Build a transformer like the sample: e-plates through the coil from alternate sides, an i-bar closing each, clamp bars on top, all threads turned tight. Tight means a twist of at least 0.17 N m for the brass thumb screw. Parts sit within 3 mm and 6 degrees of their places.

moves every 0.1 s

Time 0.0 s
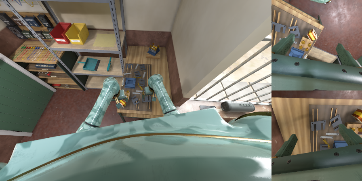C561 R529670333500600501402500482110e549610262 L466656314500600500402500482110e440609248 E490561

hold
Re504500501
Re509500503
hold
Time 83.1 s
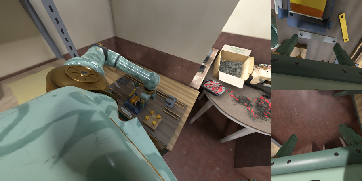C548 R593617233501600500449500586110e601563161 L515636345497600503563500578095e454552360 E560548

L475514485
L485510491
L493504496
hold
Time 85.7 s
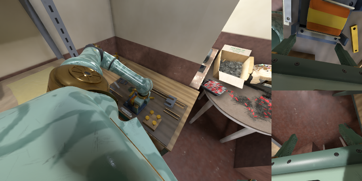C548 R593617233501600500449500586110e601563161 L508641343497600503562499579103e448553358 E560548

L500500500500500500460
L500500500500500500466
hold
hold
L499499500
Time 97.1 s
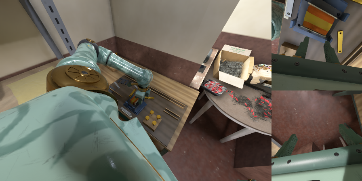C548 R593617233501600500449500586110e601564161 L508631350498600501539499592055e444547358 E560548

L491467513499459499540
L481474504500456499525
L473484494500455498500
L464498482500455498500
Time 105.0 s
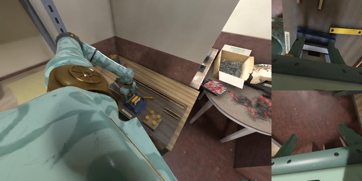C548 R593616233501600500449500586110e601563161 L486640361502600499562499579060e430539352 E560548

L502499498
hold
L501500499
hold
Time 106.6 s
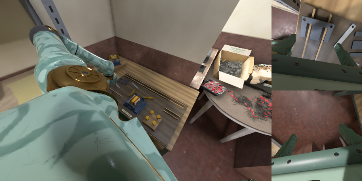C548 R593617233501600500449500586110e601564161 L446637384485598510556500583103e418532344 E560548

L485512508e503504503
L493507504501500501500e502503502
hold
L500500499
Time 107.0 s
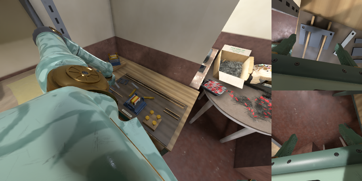C548 R593617233501600500449500586110e601564161 L442640386483598512556500583103e419533345 E560548

hold
hold
hold
L499502499
L499505499500501500500
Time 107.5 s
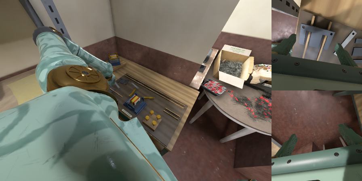C548 R593617233501600500449500586110e601563161 L442641386483598512556500583103e419533345 E560548

L498508499501502500500
L497510500
L496511501
L497512501
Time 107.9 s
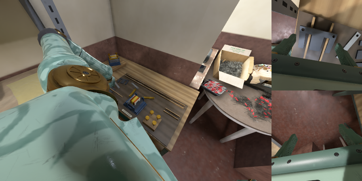C548 R593617233501600500449500586110e601563161 L440646386483598513557499582103e421534346 E560548

L498509501
L499505501
hold
L500500499500500500460
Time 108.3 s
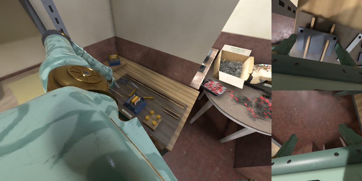C548 R593617233501600500449500586110e601563161 L440648386483598513557499582103e422536348 E560548

L500500499500500500460
L499500500500500500490
L499500500500500500490
L500498499500500500490
L504493498
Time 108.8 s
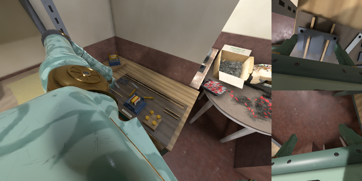C548 R593617233501600500449500586110e601563161 L440648386483598513557499582095e422536347 E560548

L509484496500501500500
L518471493499502499500
L526461490499502498500
L535457486499503498500
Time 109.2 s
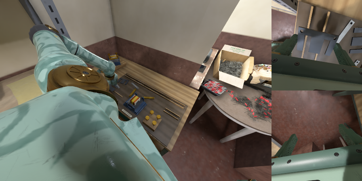C548 R593617233501600500449500586110e601563161 L447636383484598513559499580095e418531344 E560548

L544459482498504498500
L554468478497505497500e505503504
L561480476497506497500e513513512
L564490475497506497500
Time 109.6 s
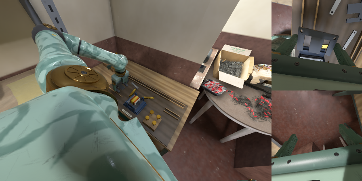C548 R592616233501600500449500586110e601563161 L473622373489599510566499575095e419531345 E560548

L565497474496506496500
L565500473496506496500
L564500473497506497500
L564499473497507497500
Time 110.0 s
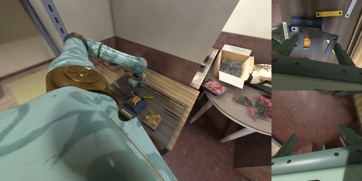C548 R592616233501600500449500586110e601563161 L498622363494600506572500569095e435541355 E560548

L561500474497506496500
L555506477497505497500e546517512
L548514480497505497500e545517507
L538526484498504497500
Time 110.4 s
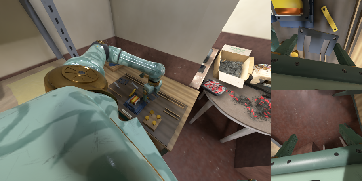C548 R593617233501600500449500586110e601564161 L525627352499600501578500562095e456551360 E560548

L528538487499503498500
L518541492
L510540495500501499500
L503532498500501499500
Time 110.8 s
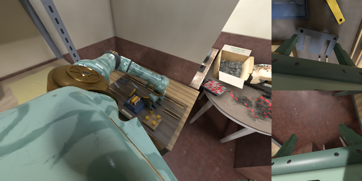C548 R593617233501600500449500586110e601564161 L533645348499600500580500560095e467561359 E560548

L500522500
L498512501
L498505500
hold
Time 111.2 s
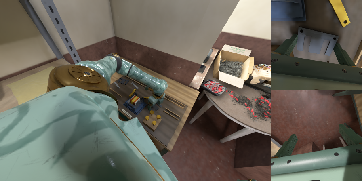C548 R593617233501600500449500586110e601564161 L533650349500600500580500560095e469564358 E560548

L499500500500500500510
L500499500500500500508
hold
hold
L499500500
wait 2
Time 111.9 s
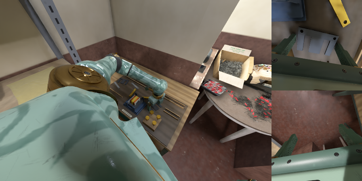C548 R593617233501600500449500586110e601564161 L533650349500600500580500560103e469564358 E560548

hold
L500492500500500500460
L500485500500500500460
L500482500500500500460
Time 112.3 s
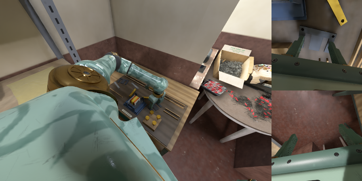C548 R593617233501600500449500586110e601564161 L533646349500600500580500560063e468563358 E560548

L499484500500500500473
L500491500
hold
L500499500
hold
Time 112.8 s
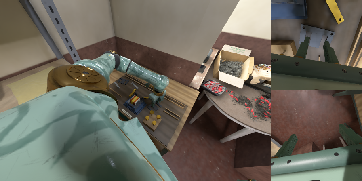C548 R593617233501600500449500586110e601564161 L533642349500600500580500560037e467561359 E560548

hold
hold
L500504499
L500508499
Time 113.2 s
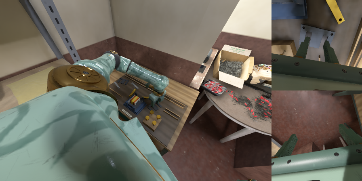C548 R593617233501600500449500586110e601564161 L533644349500600500580500560037e467561359 E560548

L499512499
L499514499
L499512500
L500509500
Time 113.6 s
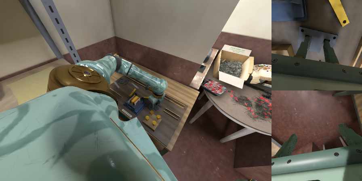C548 R593617233501600500449500586110e601564161 L533649349500600500580500560037e468564358 E560548

hold
L500501499500500500462
hold
L499500500
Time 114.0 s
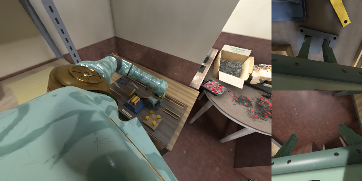C548 R593617233501600500449500586110e601564161 L533650349500600500580500560031e469564358 E560548

hold
L499498500
L499492500
L499483500
L494469502
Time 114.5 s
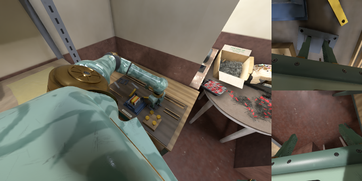C548 R593617233501600500449500586110e601564161 L532645349500600500580500560031e467563358 E560548

L487457505500498500500
L474453509499496500500
L461455513499494501500
L449466516500492501500
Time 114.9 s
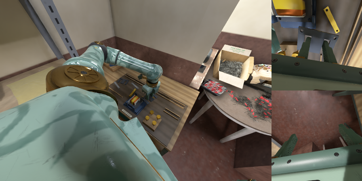C548 R593617233501600500449500586110e601564161 L519626353500600500576500565031e453551360 E560548

L442478519500492500500
L440489519500492500500
L440497519500491501500
L446506517500492501500
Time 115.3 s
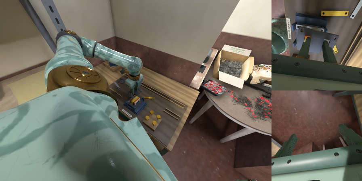C548 R593617233501600500449500586110e601564161 L493622361500600500566500575031e431538353 E560548

L455513514500494501500e475487485
L469522510500496500500
L481529506500497500500
L491526502
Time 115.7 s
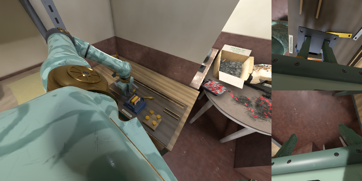C548 R593616233501600500449500586110e601563161 L481633365500600500562500579031e425535349 E560548

L498517500
L499508499
hold
hold
hold
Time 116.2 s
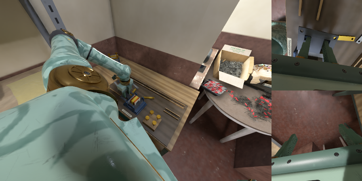C548 R593616233501600500449500586110e601563161 L481636365500600500562500579031e426537350 E560548

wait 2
L501498499
L503499499
L504499498501500500500
L504499497
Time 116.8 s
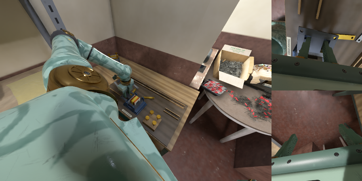C548 R593616233501600500449500586110e601563161 L482636365500600501562500579031e427537351 E560548

L504500496
L504500496
L504500496
L505500496500500499500
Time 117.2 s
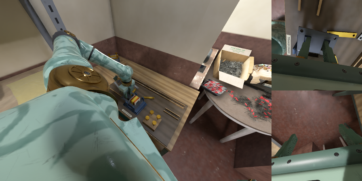C548 R593616233501600500449500586110e601563161 L484637363500600501562500579031e428538351 E560548

L505500496
L504500496
L504500497
L504500497
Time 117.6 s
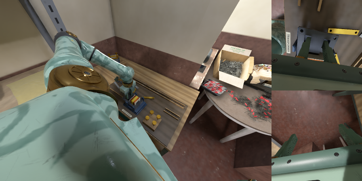C548 R593616233501600500449500586110e601563161 L485637362500600501562499579031e429539352 E560548

L505499496
L505499496
L505499496
L505499497
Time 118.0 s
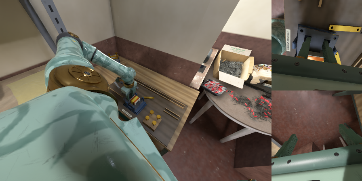C548 R593616233501600500449500586110e601563161 L488637360500600501562499579031e430540353 E560548

L504499497
L504499497
L505499497
hold
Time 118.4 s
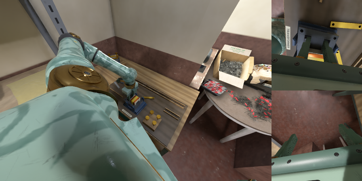C548 R593616233501600500449500586110e601563161 L489637359500600501562499579031e431540353 E560548

L502499499
hold
hold
L500500500500500500510
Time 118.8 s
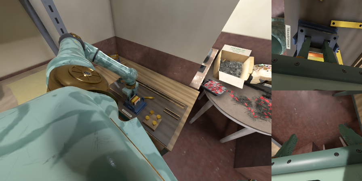C548 R593616233501600500449500586110e601563161 L490637358500600501562499579031e431540353 E560548

L500500500500500500506
hold
hold
L500499500
L500495500
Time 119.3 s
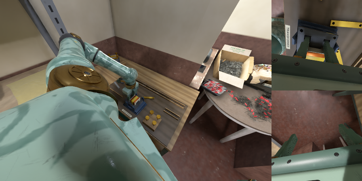C548 R593616233501600500449500586110e601563161 L490637358500600501562499579037e432541353 E560548

L499491500
L496492502
L492496506500500499500
L487499511499500499500
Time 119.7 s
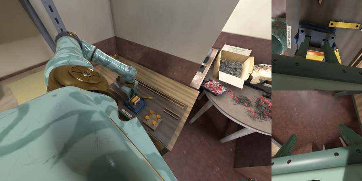C548 R593616233501600500449500586110e601563161 L488635360501600501562499579037e429538352 E560548

L482500514498500499500
L483500512
L487500509500500499500
L493506505
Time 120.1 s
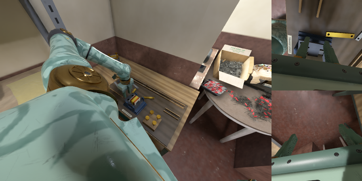C548 R593616233501600500449500586110e601563161 L482635364502600499562500579037e426536350 E560548

L497512501
L501510499
L503504498
L505500495
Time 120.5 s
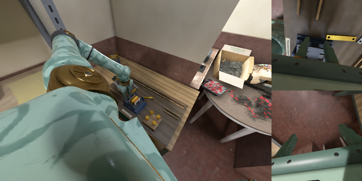C548 R593616233501600500449500586110e601563161 L481639365502600499561499579037e427537351 E560548

L508499493
L510499492
L510500492
L509500493
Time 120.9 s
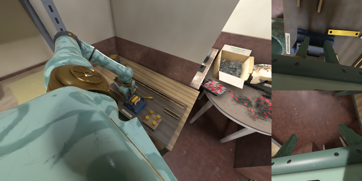C548 R593616233501600500449500586110e601563161 L485639362502600499562499579037e429539352 E560548

L506499495
hold
L501500499
hold
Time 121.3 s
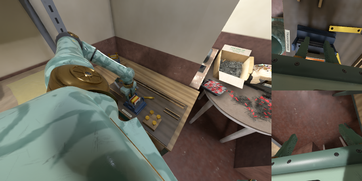C548 R593616233501600500449500586110e601563161 L487639361502600499562499579037e430539352 E560548

hold
L500495506499495500500
L501489514500489500500
L504483526501480501500
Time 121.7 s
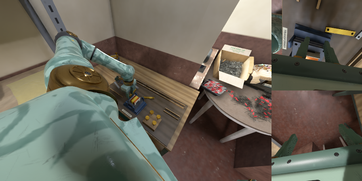C548 R593616233501600500449500586110e601563161 L487636364502600499555499584037e429539352 E560548

L507479536501471501540
L511482544500463502540
L514489549500458502540
L515500551500455502525
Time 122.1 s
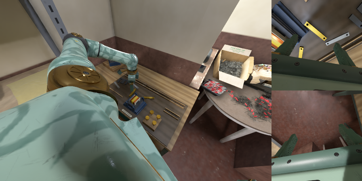C548 R593616233501600500449500586110e601563161 L493629385500600500495500600102e434541355 E560548

L515511551500455502500e536519513
L514522545501460502500e543520513
L512527537501467502500e541521508
L508524526501477501500
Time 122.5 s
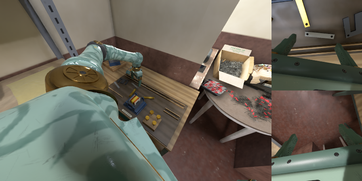C548 R592617233501600500449500586110e601563161 L498639403498600497442501581102e452550360 E560548

L504518515501487501500
L501509507501494501500
hold
hold
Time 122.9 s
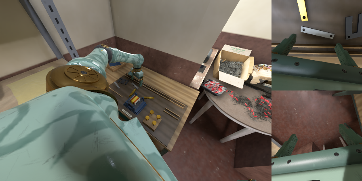C548 R593617233501600500449500586110e601563161 L499642406497600497435500576102e458554360 E560548

hold
L500503500
L499508499
L499512499501501499500
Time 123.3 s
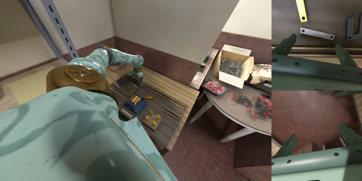C548 R593617233501600500449500586110e601563161 L499645406497600498435500576102e459555360 E560548

L500514499
L500513499
L500509499500500500500
L499504499
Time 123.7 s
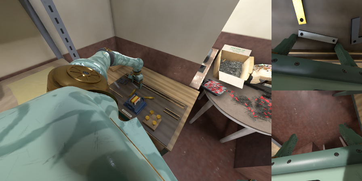C548 R593617233501600500449500586110e601563161 L499649406498600498436500577102e460558359 E560548

L499501500500500500460
L500500500500500500460
L501500499500500500460
L500500500500500500490
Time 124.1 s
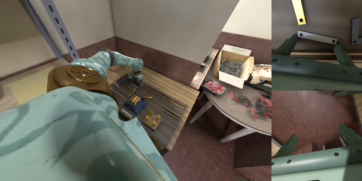C548 R593617233501600500449500586110e601563161 L499650406497600498436500577095e461558359 E560548

L500498499500501500490
L501492494500504500490
L502483488500507500500
L503469477500514500500
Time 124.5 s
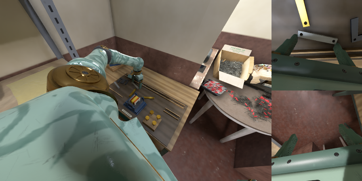C548 R593617233501600500449500586110e601563161 L500646403497600498441500580095e457555359 E560548

L505458465499522500500
L507453452499529500500
L509455443499534500500
L510465438499538501500
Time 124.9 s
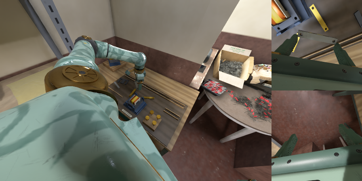C548 R593617233501600500449500586110e601563161 L503625380497600501486498599095e443545358 E560548

L510478437499539501500
L510489438499538501500
L510497439499537501500
L508506447499532501500
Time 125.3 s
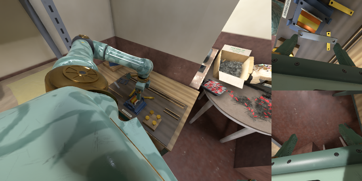C548 R593617233501600500449500586110e601563161 L507621356497600503536498593095e441544357 E560548

L507515458499526500500
L505524471499518500500
L502529482499510500500e514510503
L500526491500504500500
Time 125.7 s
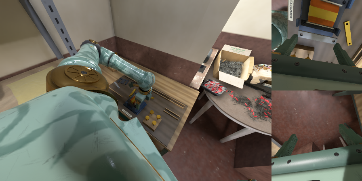C548 R593617233501600500449500586110e601563161 L509633342497600503562500579095e447549359 E560548

L500518497
L499509499
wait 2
L500499500
hold
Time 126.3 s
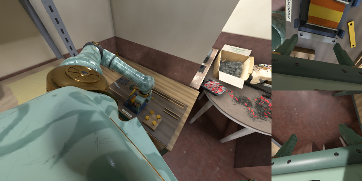C548 R593617233501600500449500586110e601563161 L509636342497600503562499579095e449551359 E560548

L499500501500501500500
L497500502499501500500
L496500503
L495500503
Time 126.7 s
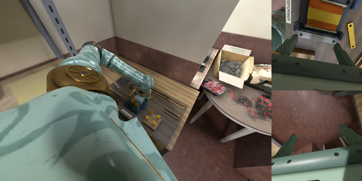C548 R593617233501600500449500586110e601563161 L508636343497600502563500578095e448550359 E560548

L495501503
L495501504
L496501504
L498501501
